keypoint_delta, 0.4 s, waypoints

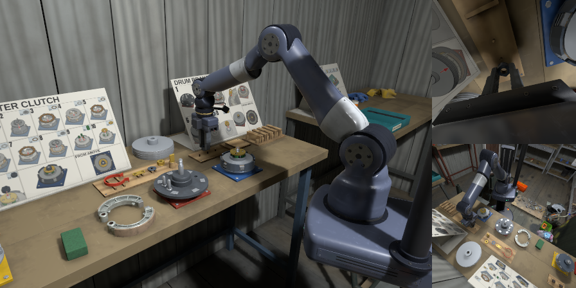R -38 470 1099, 0 100 -1, 61 -1 -79, 23. Base. Camera 517, 0 39 92, 100 -1 0

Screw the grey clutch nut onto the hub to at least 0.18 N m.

R553459450507500472493501530 B500500500
